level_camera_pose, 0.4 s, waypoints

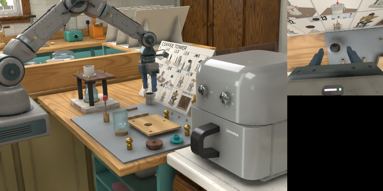R 7 443 1687, 1 100 0, 48 0 -88, 69. Base. Camera 1422, -1 27 96, 100 5 0
R502611672501600500548500412069 B500500500

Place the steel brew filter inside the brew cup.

R502617672
